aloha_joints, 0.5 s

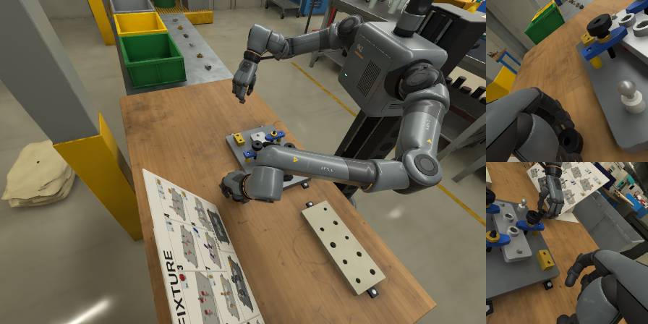R joints 47 42 -36 116 60 -79 14, 561 -36 131, 0 0 -100, 64 77 0, 24, tips 17 18 107, 26 74 109, 6 44 75, -13 40 66. L joints 44 64 -37 78 102 -68 -50, 637 338 31, 0 0 -100, -48 88 0, 32, tips 16 -23 123, 26 -71 125, 6 -71 124, -14 -66 121. Torso joints 604. Base. Camera 725 693 626, -16 -63 -76, -98 16 7
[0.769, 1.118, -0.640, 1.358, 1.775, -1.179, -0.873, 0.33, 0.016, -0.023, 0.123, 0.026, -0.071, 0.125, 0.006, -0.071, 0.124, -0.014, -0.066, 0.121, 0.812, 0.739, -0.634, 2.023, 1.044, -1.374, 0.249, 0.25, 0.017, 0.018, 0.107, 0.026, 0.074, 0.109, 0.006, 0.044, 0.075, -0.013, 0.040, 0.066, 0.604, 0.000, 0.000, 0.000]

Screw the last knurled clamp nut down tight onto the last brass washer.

[0.765, 1.285, -0.600, 1.686, 1.811, -1.171, -0.623, 0.17, 0.018, -0.034, 0.121, 0.025, -0.063, 0.123, 0.006, -0.066, 0.123, -0.014, -0.065, 0.121, 0.811, 0.739, -0.634, 2.023, 1.044, -1.373, 0.249, 0.25, 0.017, 0.018, 0.107, 0.027, 0.074, 0.109, 0.006, 0.044, 0.074, -0.013, 0.040, 0.066, 0.604, 0.000, 0.000, 0.000]
